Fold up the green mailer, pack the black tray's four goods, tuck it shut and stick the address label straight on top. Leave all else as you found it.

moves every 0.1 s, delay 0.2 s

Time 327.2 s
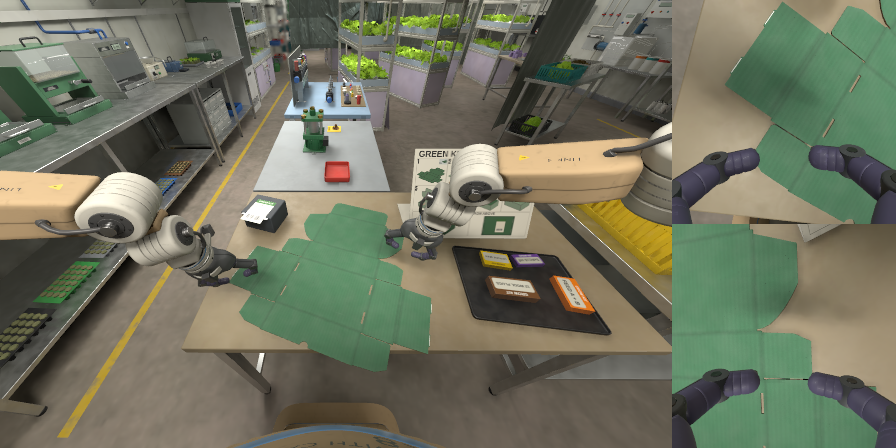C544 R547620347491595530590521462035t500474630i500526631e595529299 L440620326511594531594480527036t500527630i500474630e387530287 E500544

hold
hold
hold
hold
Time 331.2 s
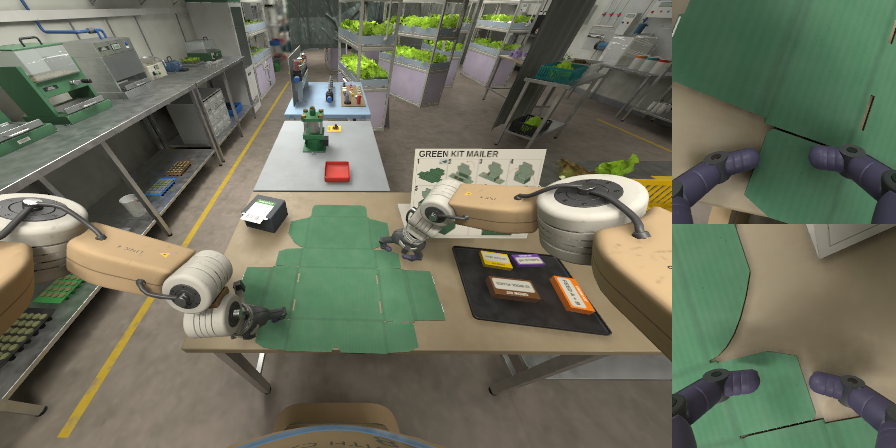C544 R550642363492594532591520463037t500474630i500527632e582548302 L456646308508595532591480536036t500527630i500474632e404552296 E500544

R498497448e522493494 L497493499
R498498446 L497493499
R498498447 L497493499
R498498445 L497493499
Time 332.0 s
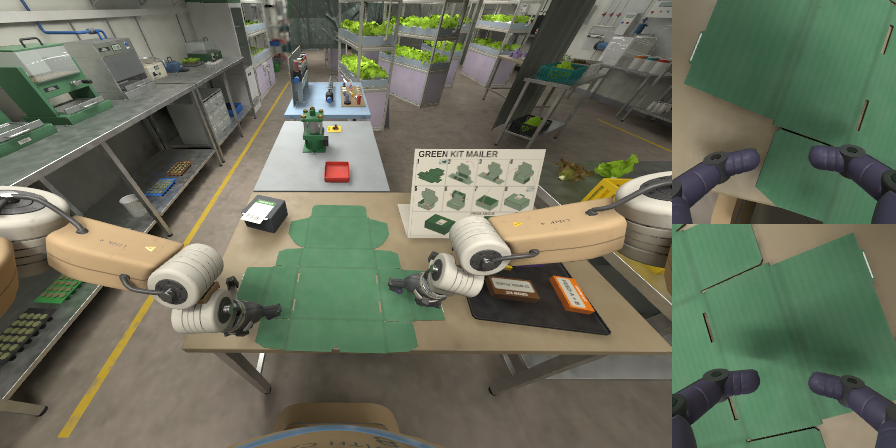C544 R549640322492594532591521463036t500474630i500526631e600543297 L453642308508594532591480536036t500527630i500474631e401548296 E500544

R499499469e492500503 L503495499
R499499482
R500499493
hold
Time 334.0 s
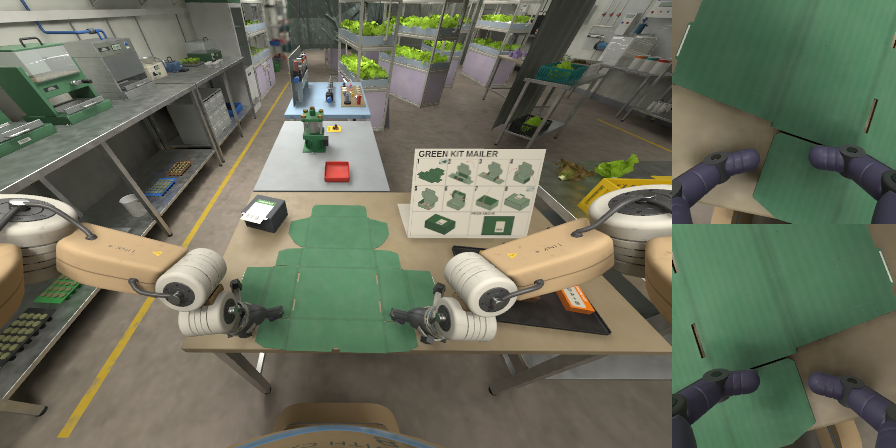C544 R548646307492595532590520462036t500474630i500526631e598549298 L454646309508595531592480535036t500527630i500474631e402552296 E500544

R489499499 L511499499i500499501
R491499499 L509499499
L504498499500500499500
R497494498 L503494498
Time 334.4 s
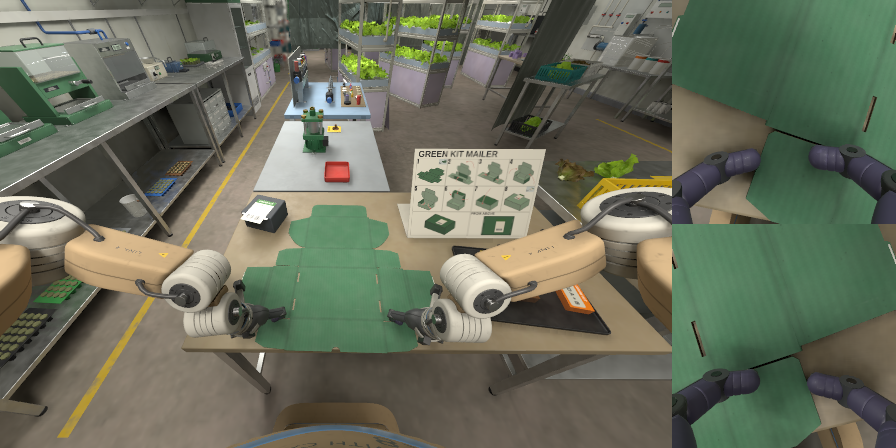C544 R547647307493595532590520462036t500474630i500526630e595550299 L456647309508595532592480535036t500527630i500474630e404552297 E500544

R496487498 L503487498i500503501
R494478499i500496499 L506478499i500504500
R490473500 L509473499500500500500i500506499
R486473500499501499500i500494498 L514473499499500501500i500507498
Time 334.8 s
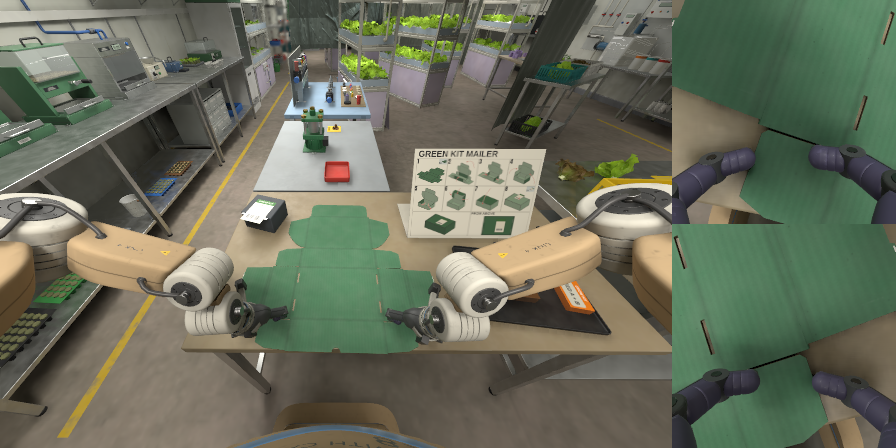C544 R546645307493595532590520462039t500474630i500529632e594549299 L457645309509595531592480535040t500527630i500470632e405551297 E500544

R484475499499501498500i500492497 L516476499499500502500i500509497
R492478498500496500500i500490497 L508479498500504500500i500510496
R503483497502490504500i500490497 L498483497502510496500i500511496
R512493496502488506500i500495499 L489493496502512494500i500506498
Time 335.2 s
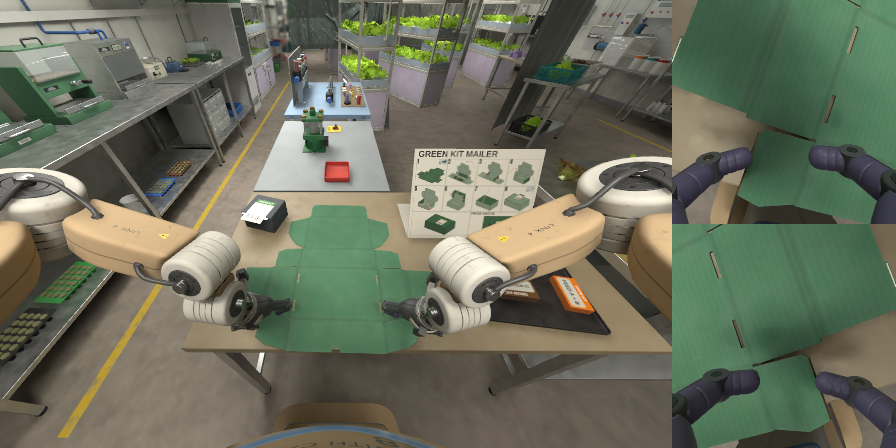C544 R542635307495595531591518461041t500474630i500531632e588541302 L460635309507595530592482535042t500527630i500468633e410543300 E500544

R514503495502488506500i500501501 L487502496502512494500i500499501e453509479
R514509496502488506500i500503501 L486508497501511494500i500496502e454513475
R514510496502488506500 L486510497501511494500i500496501e455514472
R510511496502489506500 L489512497501511494500e461515472
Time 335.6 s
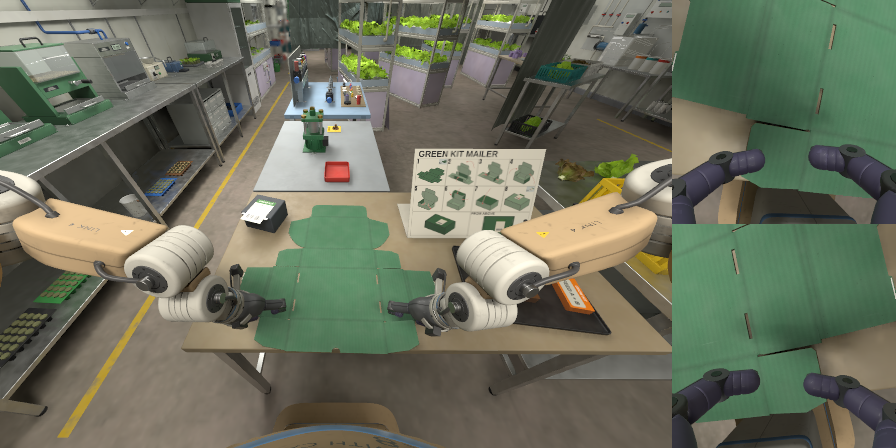C544 R544632306484594531594524475032t500474630i500522629e601541297 L458632308518594531595476520032t500527630i500478629e398543295 E500544

R506512497502489506500 L493513497502511493500
R504514497501490506500 L496514497502511493500
R503514497501489507500 L497514497501511494500
R500514497501488506500 L500514497501512494500
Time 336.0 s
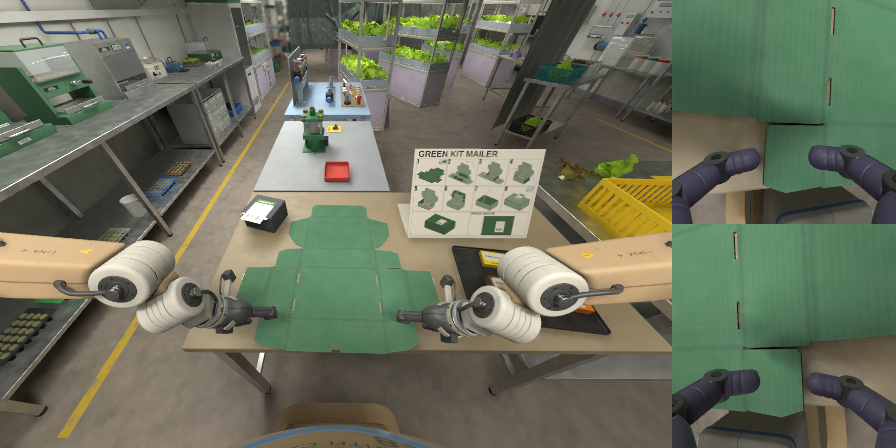C544 R548637305472591530594532491035t500474630i500525630e618548286 L454637307530591528594467506036t500527630i500474630e383549284 E500544

R496514497501488505500 L504513497501512495500
R487510498500492501500 L513510497500508500500
R478504499500498495500e474503526 L522504498500502505500
R474501500500502488500e451497543 L526502499500497511500
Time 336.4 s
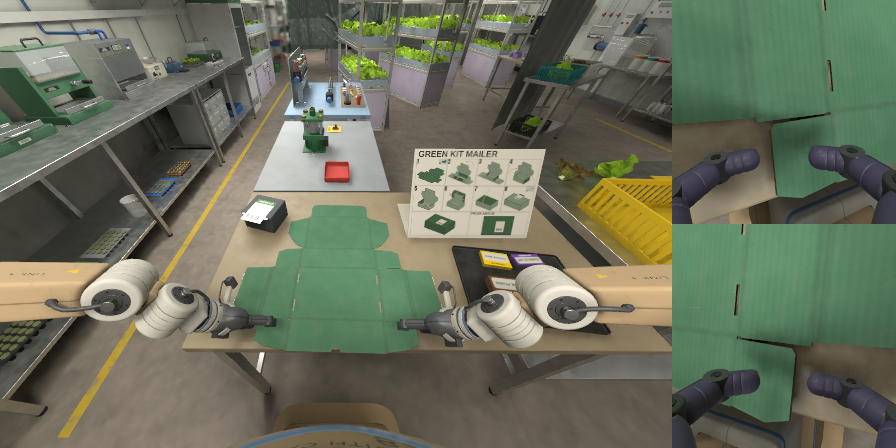C544 R548643304461588525592539506035t500474630i500525630e624553279 L454643306541588524591460490036t500527630i500474630e378554278 E500544

R475501500500504484500e433493548 L523501499501496515500
R480504501500505481500 L515499500501497512500
R485506502500506480500 L507497499
R491504501500505482500 L502492499500498507500
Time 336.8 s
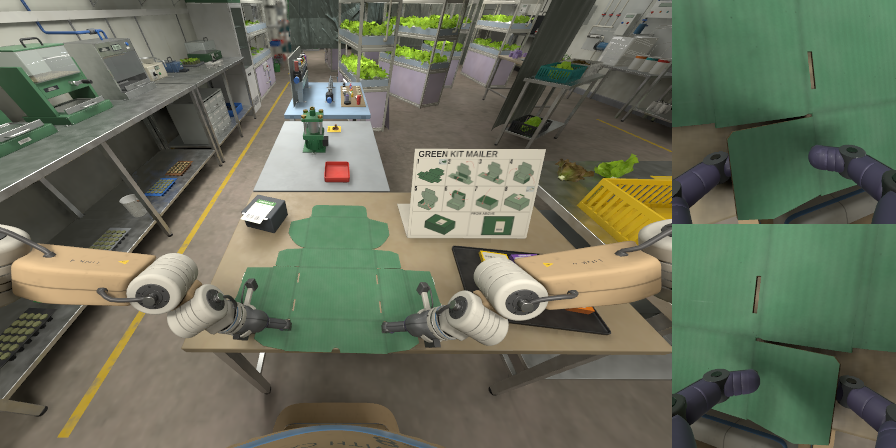C544 R539645304472593525596528505035t500474630i500525630e608553292 L463645306530593524595472491036t500527630i500474630e392555290 E500544

R496502499500504484500i500500501 L503487498500498509500
R500501499500503490500 L511480499500500502500i500501500
R502500499i500500501 L517477498500503490500
L523477498500504483500
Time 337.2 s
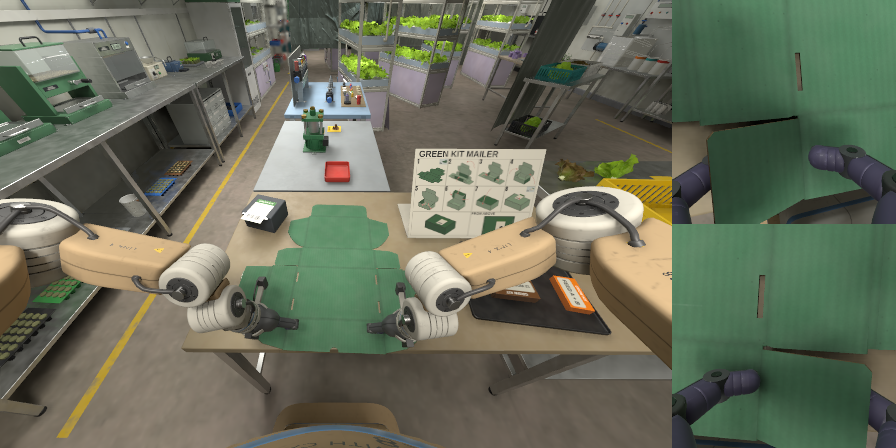C544 R536647305497597526600504499035t500474629i500526630e581552302 L465643306519595525598482493037t500527630i500473631e404552296 E500544

Rt500499502 L525482497500505481500i500502500
L527489497499505481500
Ri500499499 L527495498499505482500i500503499e483516486
L527501498500505482500e488520486
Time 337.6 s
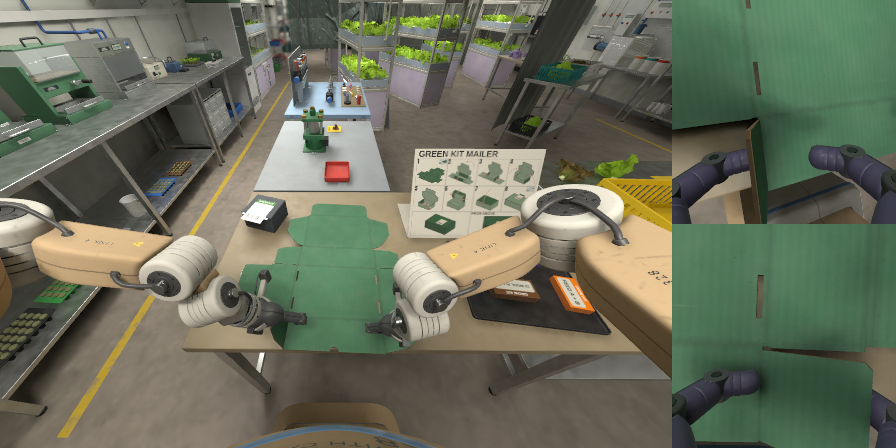C544 R536647305500597526600501498036t500474629i500527631e578552302 L474635305537590523593464489037t500527630i500473631e397552293 E500544

L525506498500504483500i500503499
Rt500498502 L521510497500504484500
L519512496500504485500i500502500
L512511497500503489500i500501500
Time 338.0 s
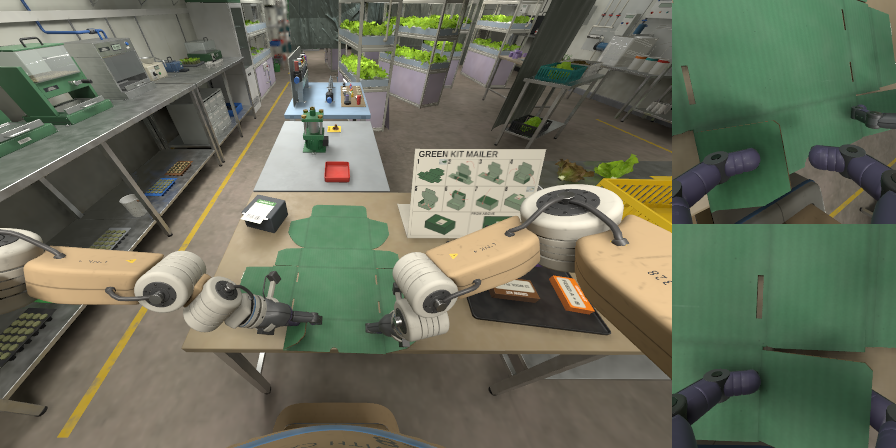C544 R536648305500597526600501498035t500474629i500526631e578552302 L485635305559578519581443484035t500527630i500475630e391559288 E500544

R502499499500500500500 L506508497500501493500
R505490498500498507500 L502504498
R507480498500496514500 L501502498500500498500i500498501
R500473498501495518500
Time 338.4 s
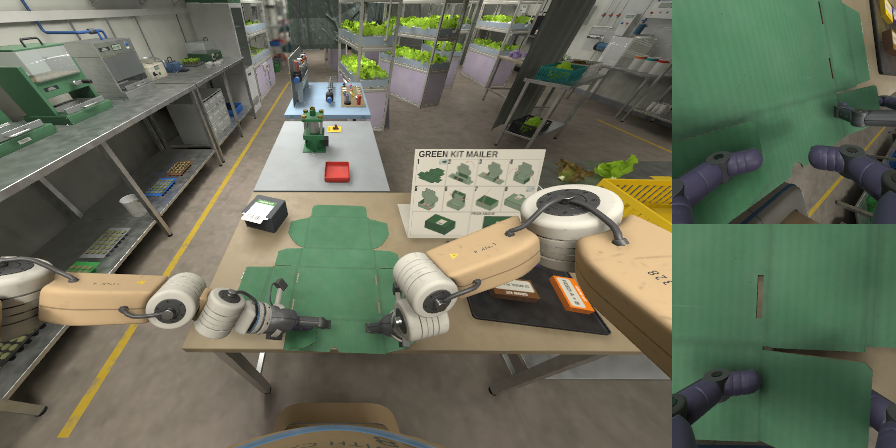C544 R536647305500597526600501498035t500474630i500526631e578552302 L490639304571568516570431480033t500527630i500477630e390567284 E500544

R489473498501495519500t500501499 Li500495502
R479477498500495520500
R475483499500495519500 Li500494503
R473489499500495519500
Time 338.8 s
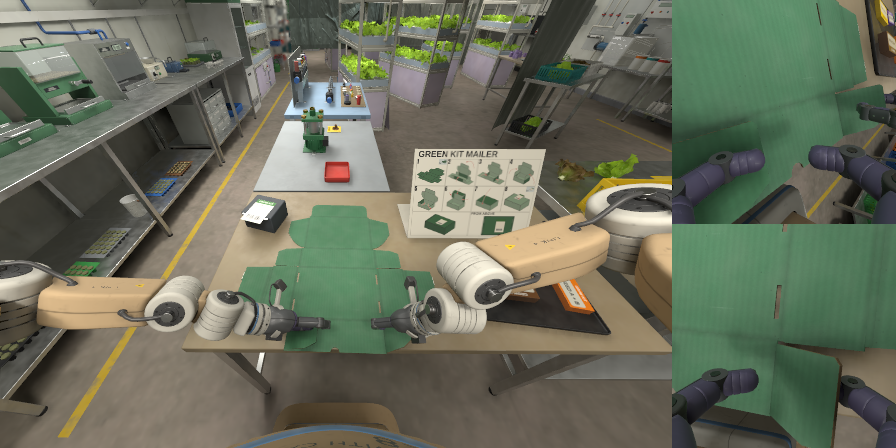C544 R534639304477594526597523504037t500473631i500527631e598549298 L490639304572567517569431480032t500526630i500478629e390568283 E500544

R473495499501495518500i500498499 Li500493503
R474501499501496518500 Li500493503
R476507499501496517500i500497499 Li500492502
R479510498501496516500 Li500492502
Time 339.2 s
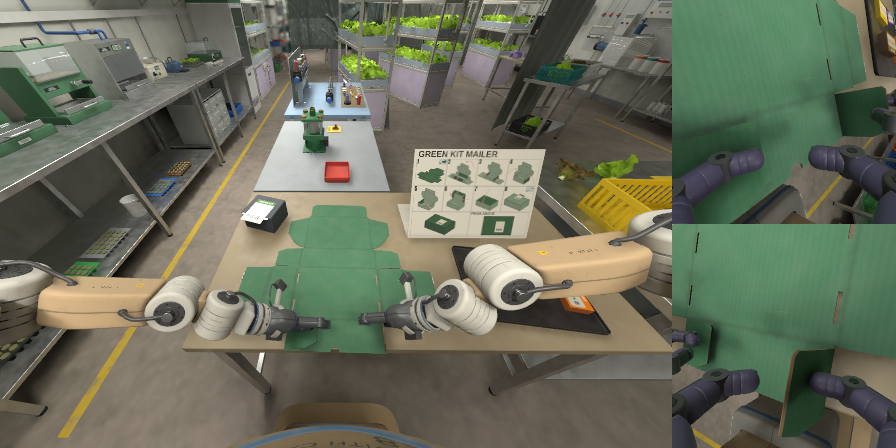C544 R523634304452585523588547510037t500473630i500527631e609554292 L490639304572567517569431480033t500527630i500477630e390568283 E500544

R482511497501496515500 Li500491502
R488511497500497512500
R494508498500498507500i500500501 Li500491502
R497505498500499504500
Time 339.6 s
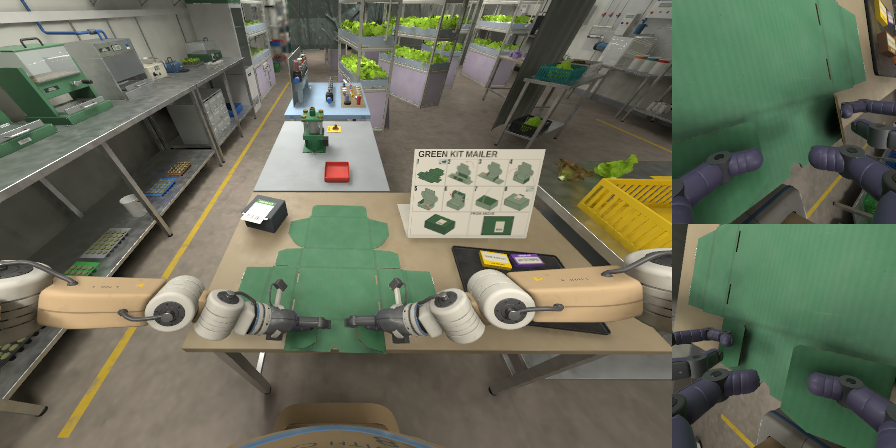C544 R513637304434572520575565515034t500474630i500525630e612565286 L490639304572567517569431480033t500527630i500476630e390568283 E500544

Ri500501501 Li500491502
hold
Ri500503502 Li500491502
hold
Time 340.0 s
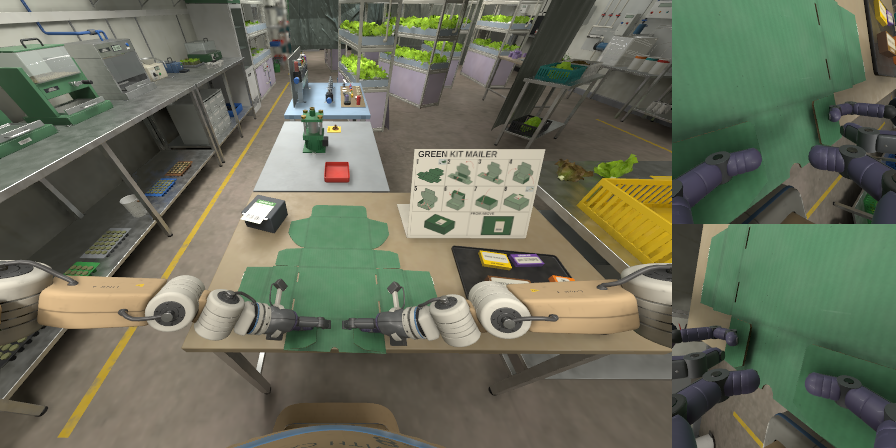C544 R512639304429567519570569517033t500474630i500523630e613568284 L491639304572567517569431480035t500527630i500475631e390568283 E500544

hold
Ri500504502
hold
Ri500505502 Li500490502
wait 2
Ri500505502
R500500499500500499500 L498502499500500501500
R504494500499502494500i500506502 L494495500500498506500
R510486501499503488500 L488487501499497512500
R516478500500504485500e492466520 L483479501500496516500
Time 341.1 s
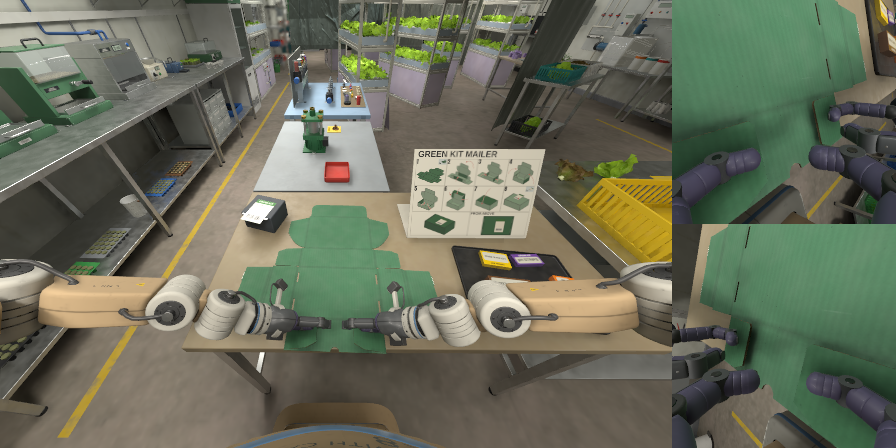C544 R512639304430569520571568517035t500474630i500525631e612568284 L490639304571568517570432480036t500527630i500474631e390567284 E500544

R522476499500504483500i500501500e490461521 L478476501500496517500i500499501
R525479499499505483500i500498499e487462519 L476479500501495517500i500505499
R525480500499505482500i500497499 L475480501501495518500i500507498
R524477503499506482500i500497499 L476478504500494518500i500507498
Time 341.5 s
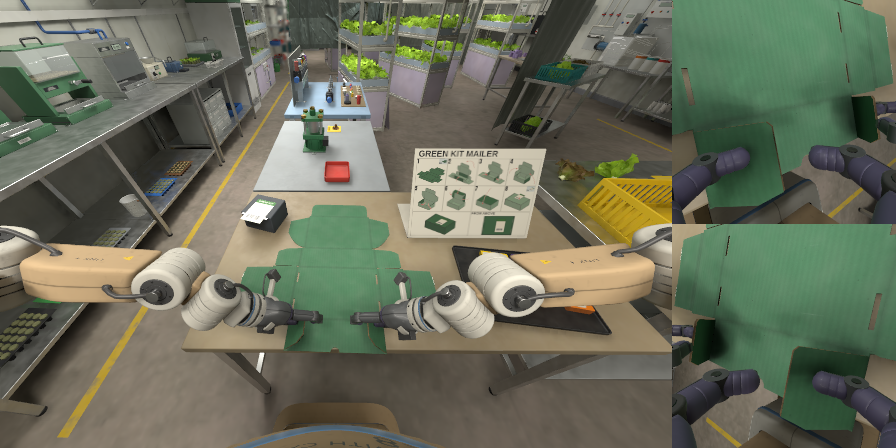C544 R519631304446581523584552512039t500474630i500530632e610556290 L483631305555581520584447485044t500527630i500466633e391557288 E500544

R522475508499508483500 L478475509500492517500
R523479518499513486500 L478479519500487514500
R524487527499517490500 L478487528499483510500
R525493533499519494500 L477493534499482506500
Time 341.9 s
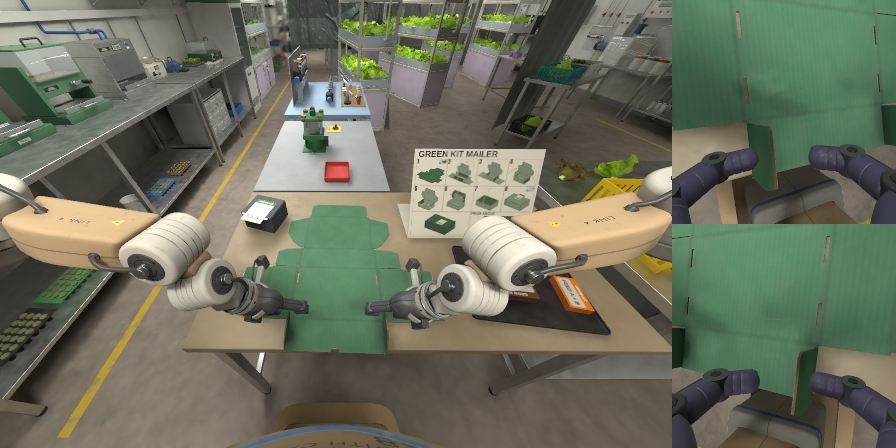C544 R529623306468591525595532503037t500474630i500527631e602541297 L473623307533591525594468493037t500527630i500473631e398543295 E500544

R524494536499519495500 L478494537499481505500
R524496537499518495500 L478496538500481505500
R523498539500517495500 L479497541500482505500e510493504
R520504544500514497500e493500503 L483504545500487503500e510499505
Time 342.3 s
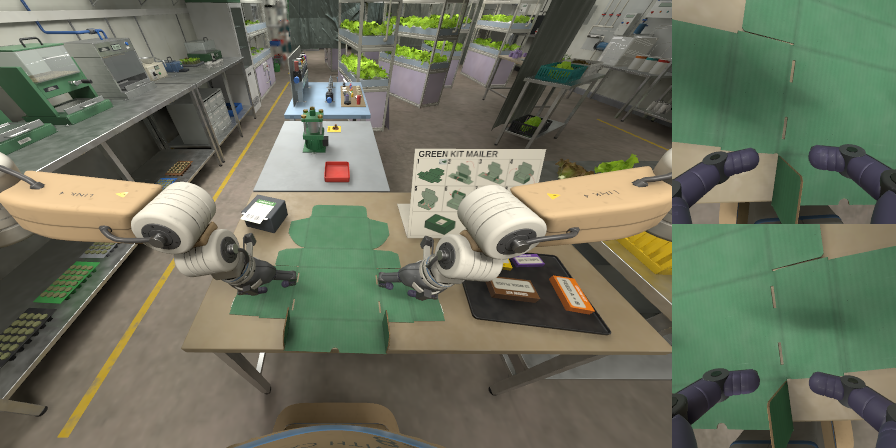C544 R539621320483594530594524478036t500474630i500527631e600534297 L464621322518594529595476518036t500527630i500474631e401536296 E500544

R514510548500509498500 L488510548500492502500
R510515550 L493516550500496501500
R507519549501501499500 L495519549
R506518546 L497519546
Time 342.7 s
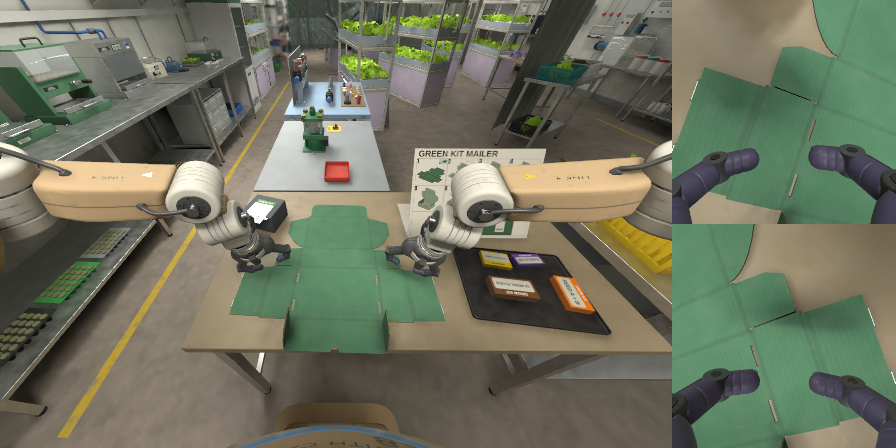C544 R547623339492595531590520461036t500474630i500527631e598533298 L457623341509595531592480534036t500527630i500474631e405535298 E500544

R504517541 L498517541502500500500
R504514535 L498514535
R503511528 L499510528
R501506516 L500506516
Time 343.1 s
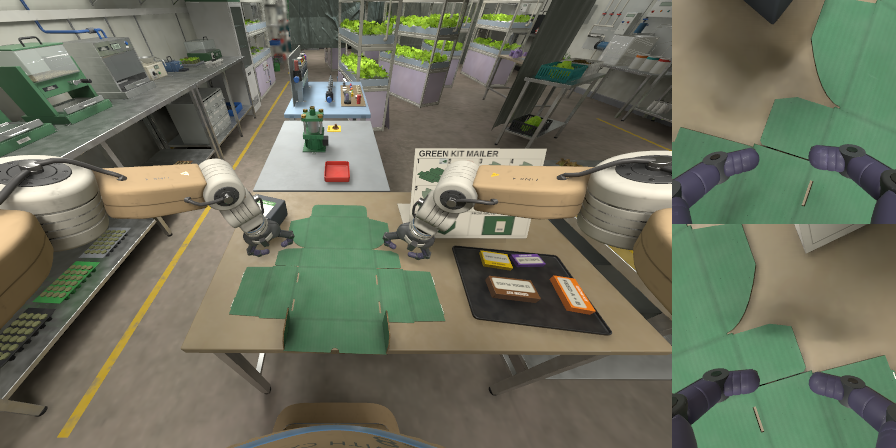C544 R549631357493595531590519461036t500474630i500527631e590539301 L455631359509595530591480535036t500527630i500474631e414541301 E500544

hold
hold
hold
hold
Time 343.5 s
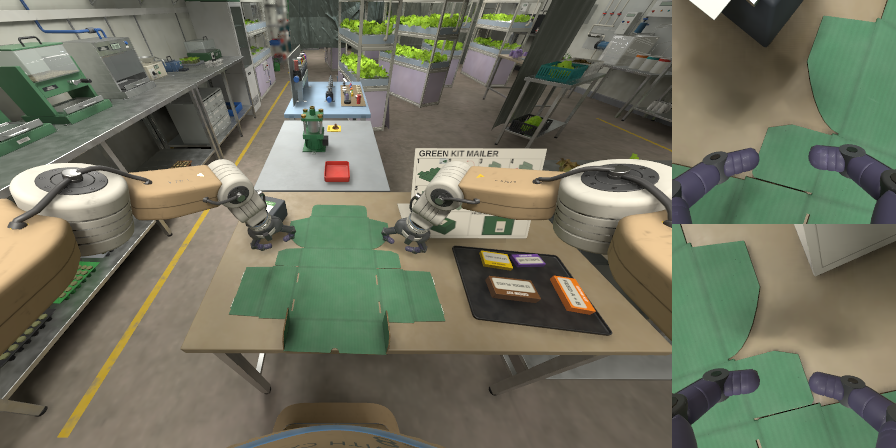C544 R550634363493595531590520461036t500474630i500527631e584543302 L455634365509595531591480535036t500527630i500474631e421544301 E500544

hold
L499499498
L499499498
L499499498
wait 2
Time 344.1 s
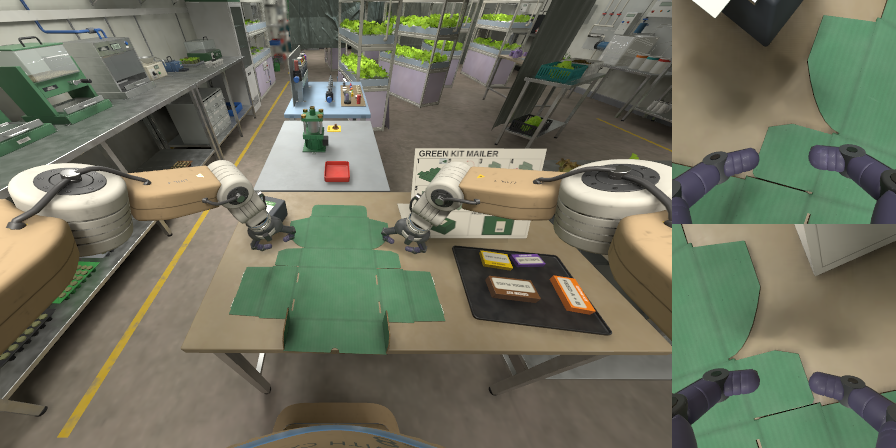C544 R550634363493595532590520461036t500474630i500527631e585543302 L455634365509595531591480535036t500527630i500474631e421545302 E500544

R501509498 L500509498
R501519497 L500519498
R500524497 L500524498500501500500
R500521498 L499521498
R500518497 L499517498
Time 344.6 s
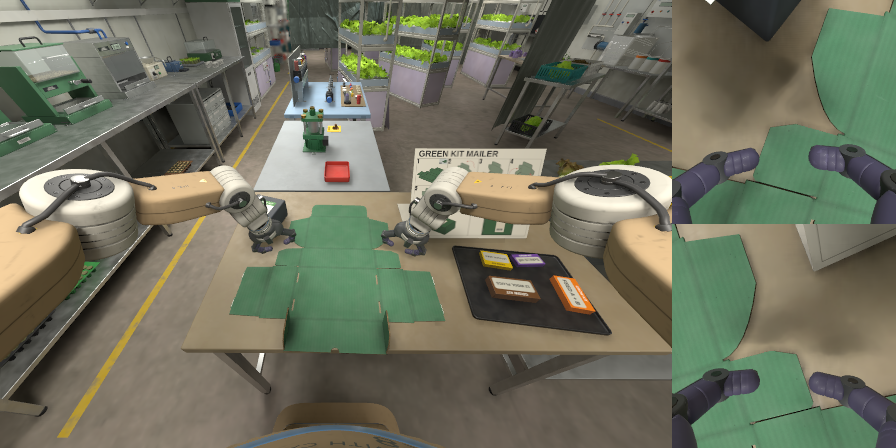C544 R550638363493595531590520461036t500474630i500527631e584546302 L455638365509595531591480535036t500527630i500474631e422547302 E500544

R500513497501500501500 L500512498
R501506498 L500506498
R500501499
R494500499 L505500498
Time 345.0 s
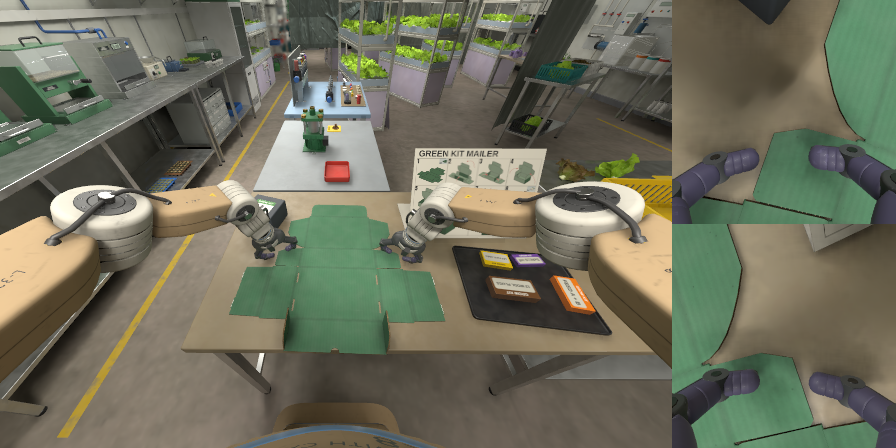C544 R550646363492595532590520461036t500474630i500527631e582551301 L455646365509595531592480534036t500527630i500474631e425553301 E500544

R489500498 L510500498
R491499498 L509500497i500500501
R496498498 L504499497
R497493498i500499500 L503494497
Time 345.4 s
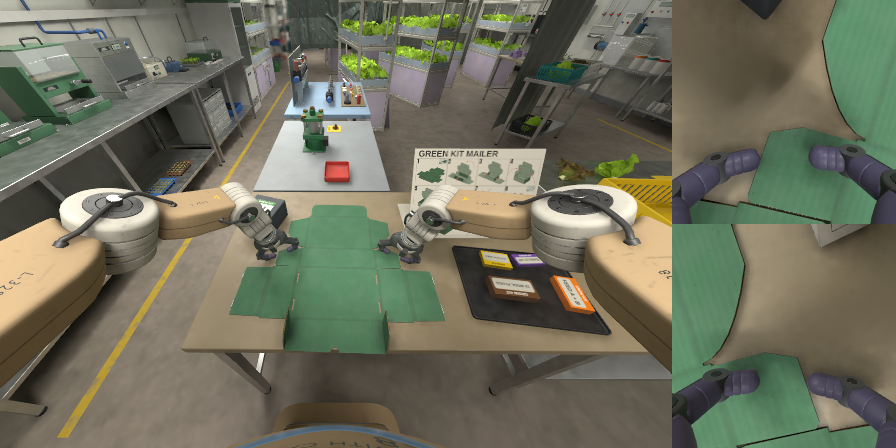C544 R548647363492594532590520461036t500474630i500526630e581552302 L457647366509595531592480534036t500527630i500474630e427553301 E500544

R497487498i500498500 L504487497i500502501
R494478499 L506478498
R490472498500501500500i500496499 L509472498500500500500i500504499
R486472498499501498500i500495499 L513471497499500501500i500506498
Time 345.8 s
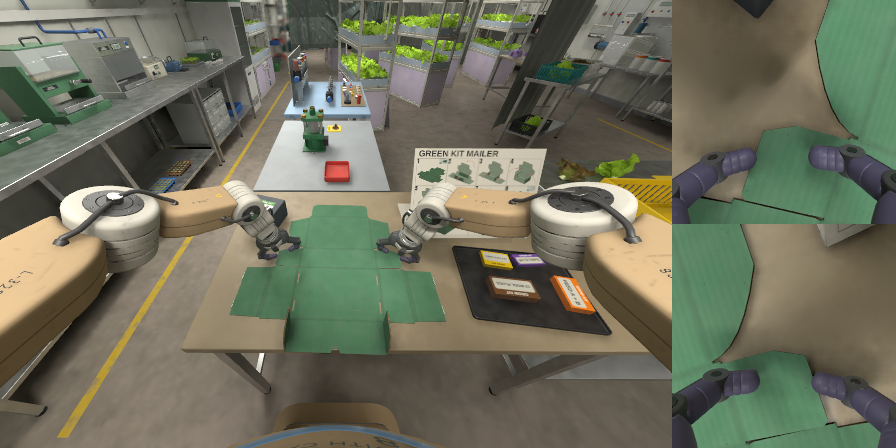C544 R547645363492594532590520462039t500474630i500529631e581550302 L458645365509595531592480534039t500526630i500471632e426552301 E500544

R484475498499500498500i500494498 L515475497499500502500
R492477498500495500500i500493498 L508478497500505500500i500507498
R503482496501490504500i500493498 L498482497501510496500i500507498
R512492496502488506500 L488492496502512494500
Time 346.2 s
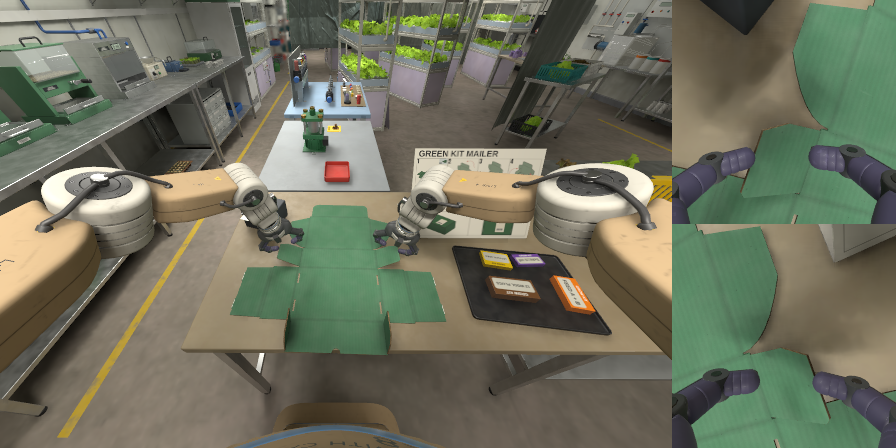C544 R543635363494595532590518461039t500474630i500529631e578544303 L461635365507595531592482534039t500527630i500471632e428545302 E500544

R514502495502488506500i500499500 L485501496502512493500i500499500
R515508495502488506500i500502501 L485508496502512494500
R514510496502488506500i500503501 L486509496502512494500
R511512496502489506500 L489512496501511494500i500498500
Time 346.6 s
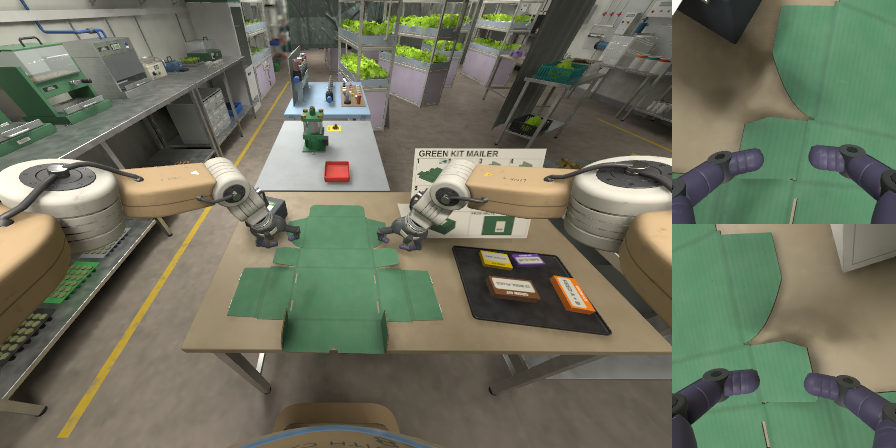C544 R546632362484593532594525475032t500474630i500523630e589542301 L459632364518593531595475520033t500527630i500477630e417543301 E500544

R507513496501490506500 L493513496501510494500
R504513496501490506500 L495514497501510494500
R502513496501489506500 L497514496501510494500
R500515496501488506500 L499514496500512494500
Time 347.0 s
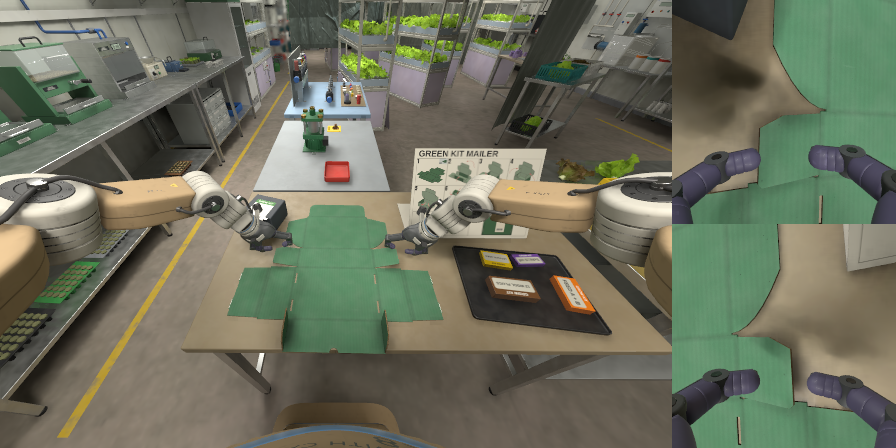C544 R550637361471591530594533490035t500474630i500525631e597546298 L455637363530591529595468504035t500527630i500474630e410547299 E500544

R495514497501488505500 L504514496500512495500
R486509497500493500500 L514509497500507500500
R479503499500499495500 L522503497500501505500
R474501500500503489500 L526500497500497511500
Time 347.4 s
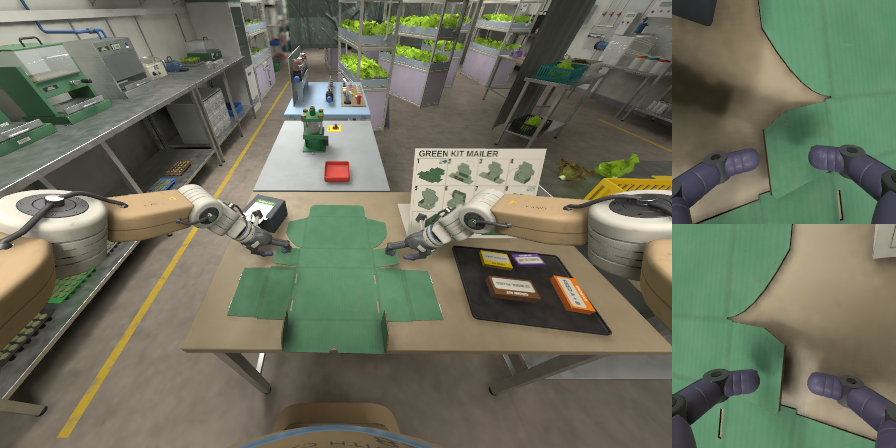C544 R549643360460588525591540506035t500474630i500525631e597551297 L455643362541588523591460489036t500527630i500474630e411553298 E500544

R476501500500505484500 L523500498501496515500
R480504501500505481500 L515499499501497511500
R485506501500505480500 L506497499501499506500
R491505499499505482500 L501493498500498507500i500501500
